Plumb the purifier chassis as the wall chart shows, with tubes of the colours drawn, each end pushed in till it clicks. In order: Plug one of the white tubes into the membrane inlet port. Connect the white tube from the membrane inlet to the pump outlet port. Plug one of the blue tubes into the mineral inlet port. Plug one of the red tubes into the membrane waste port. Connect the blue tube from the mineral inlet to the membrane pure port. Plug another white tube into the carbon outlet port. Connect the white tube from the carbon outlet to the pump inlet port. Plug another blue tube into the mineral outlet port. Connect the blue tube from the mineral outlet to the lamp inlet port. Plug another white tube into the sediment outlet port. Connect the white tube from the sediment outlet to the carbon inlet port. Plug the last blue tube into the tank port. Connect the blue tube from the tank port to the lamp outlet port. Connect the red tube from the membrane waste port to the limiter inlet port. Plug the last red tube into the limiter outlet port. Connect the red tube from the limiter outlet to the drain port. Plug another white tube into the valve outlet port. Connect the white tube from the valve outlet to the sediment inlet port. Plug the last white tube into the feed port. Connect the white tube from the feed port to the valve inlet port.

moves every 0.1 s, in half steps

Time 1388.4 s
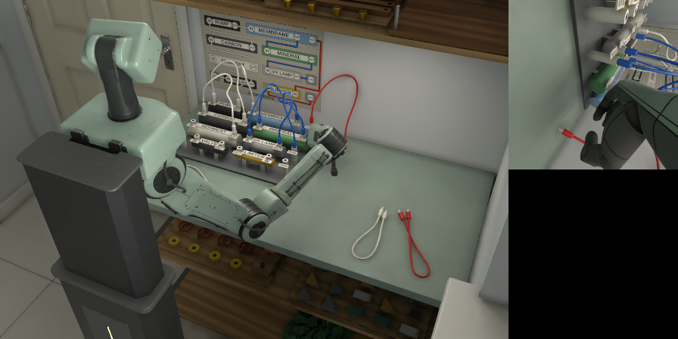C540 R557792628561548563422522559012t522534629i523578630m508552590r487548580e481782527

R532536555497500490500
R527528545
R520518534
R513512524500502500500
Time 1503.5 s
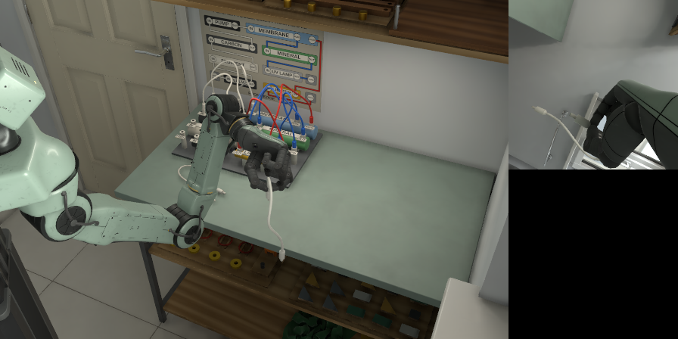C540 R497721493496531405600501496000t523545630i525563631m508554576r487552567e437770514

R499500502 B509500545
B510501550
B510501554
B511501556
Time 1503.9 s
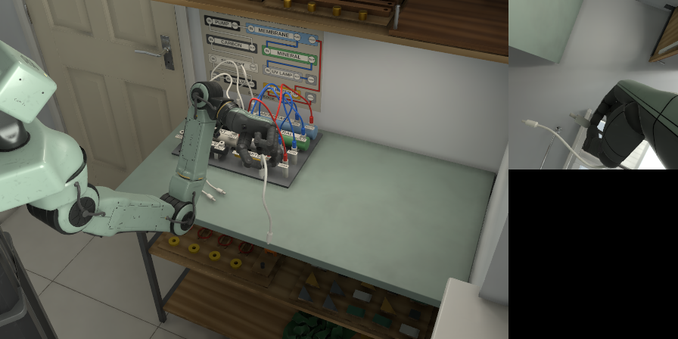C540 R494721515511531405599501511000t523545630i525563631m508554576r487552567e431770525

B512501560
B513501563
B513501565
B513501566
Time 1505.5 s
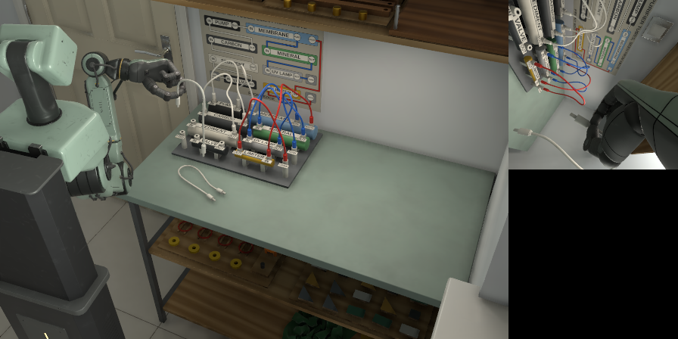C540 R434721601573531439564501577000t523545630i525563631m508554576r487552567e382770565

B508501539
B506501533
R503500499 B505501527
B504501522
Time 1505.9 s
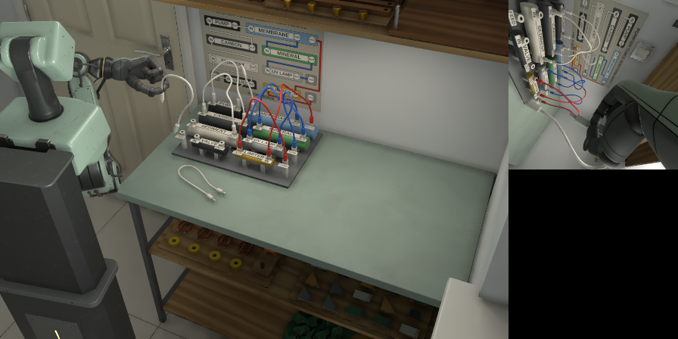C540 R422721608579531446556501583000t523545630i525563631m508554576r487552567e373770567

B503500515
R502500501 B502500509
hold
hold
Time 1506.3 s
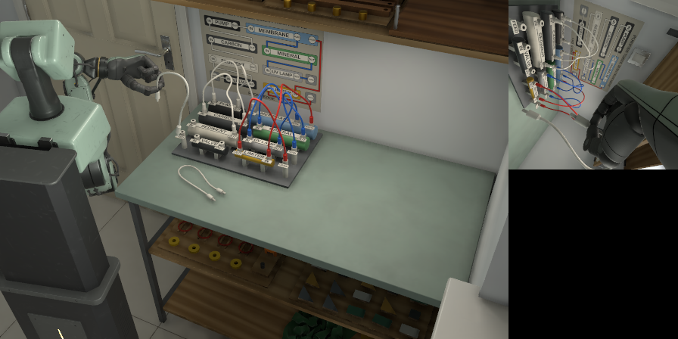C540 R420721609580531448554501584000t523545630i525563631m508554576r487552567e371770568

hold
hold
hold
hold
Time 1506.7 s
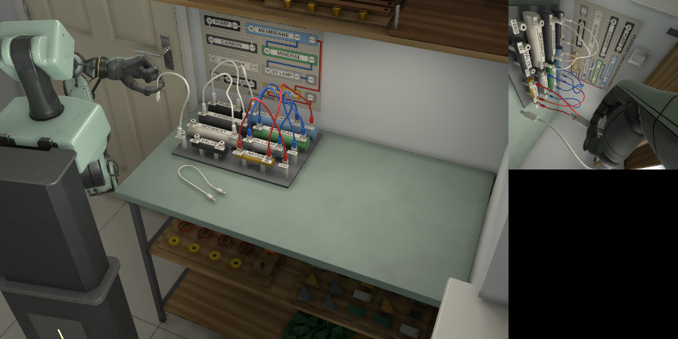C540 R420721609580531448554501584000t523545630i525563631m508554576r487552567e371770568

hold
hold
R506506513
R512514525
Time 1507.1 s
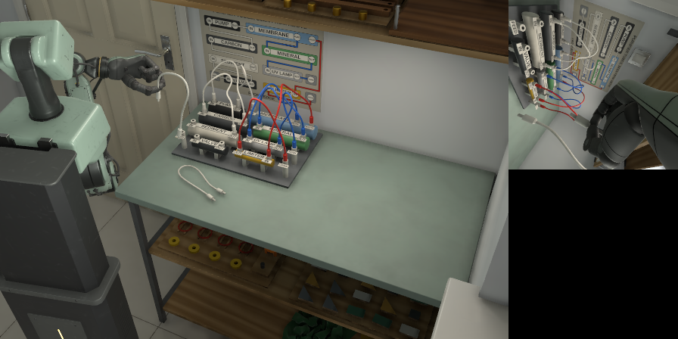C540 R421722611580531448554501584000t523545630i525563631m508554576r487552567e371770568

R519520538
R524522548501500498500
R527522556501498498500t501514492
R529520558t501516490i503485490
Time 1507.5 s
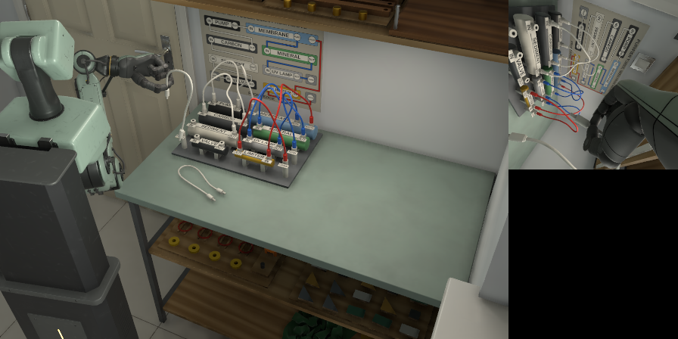C540 R426727622580530448555500584000t523546630i525563631m508554576r487552567e375769570

R525524551t502519489i504483489
R518528540t502521487i504481487
R511528523t502523485i504480485
R505524510501498503500t503525484i505478484
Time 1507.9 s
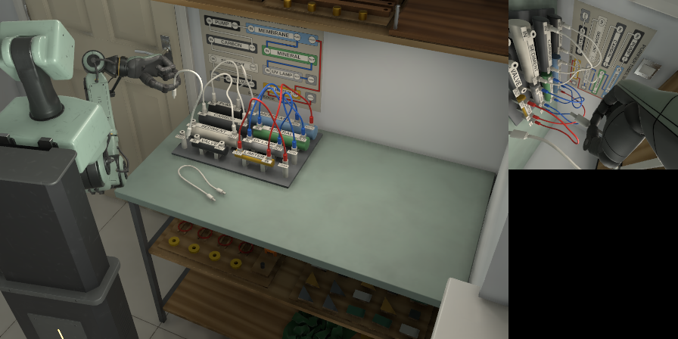C540 R430733630580530448554500584000t524546629i525563630m508554576r487552567e378769571

R501514503t503523485i505479485
Rt502519488i504483488m500501498
Rt501515491i503486492r499501498
Rt500512493i502489494r499501499
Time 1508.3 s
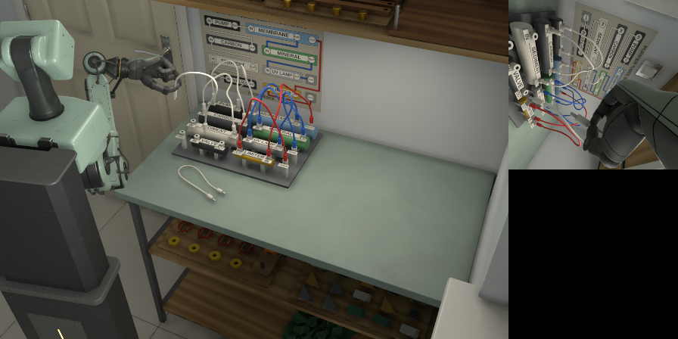C540 R430734630580531449554500584000t523546630i525563631m508555574r486553566e378769570

hold
Rm500500501r500500501
hold
hold
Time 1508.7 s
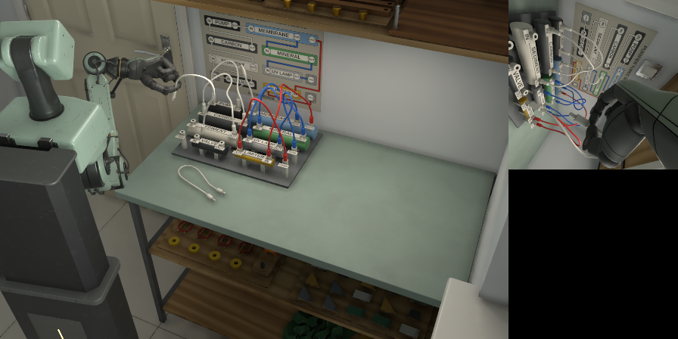C540 R430734630580531449554500584000t524545630i528563631m508555575r486553567e378769570

Rr500499501
hold
hold
hold
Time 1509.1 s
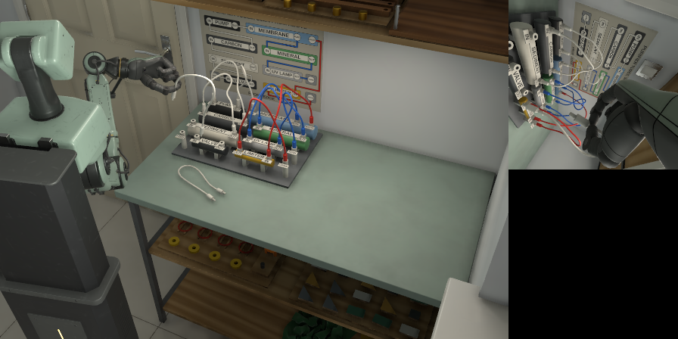C540 R430734630580531449554500584000t524545630i528563631m508555575r486552567e378769570

hold
hold
hold
Rm500499501
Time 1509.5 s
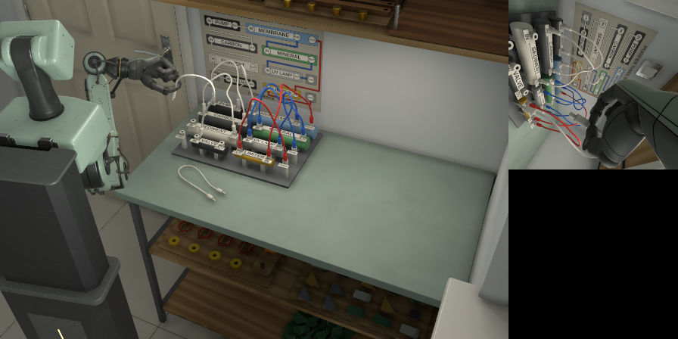C540 R430734630580531449554500584000t524545630i528563631m508555575r486552567e378769570

hold
hold
hold
hold
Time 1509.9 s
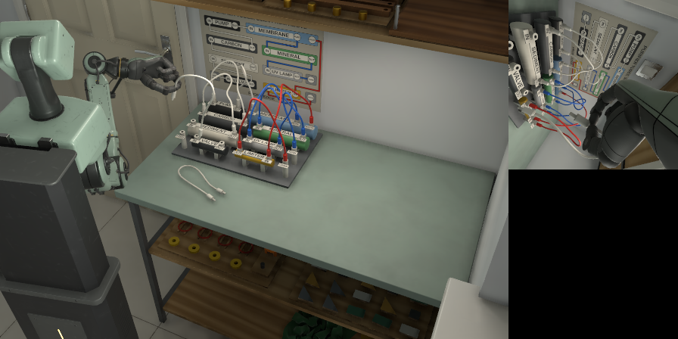C540 R430734630580531449554500584000t524545630i528563631m508554576r486552567e378769570

hold
hold
hold
hold
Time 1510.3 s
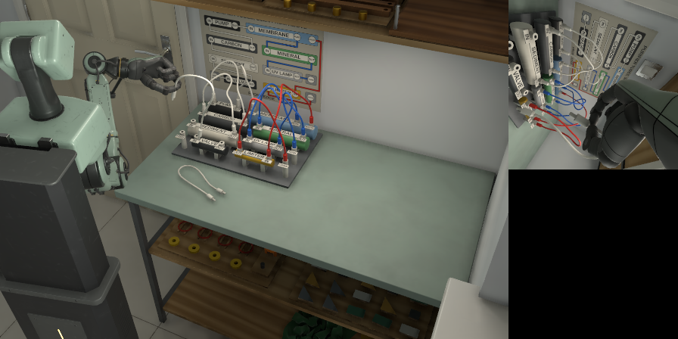C540 R430734630580531449554500584000t525545630i528563631m508554576r486552567e378769570

hold
hold
hold
hold
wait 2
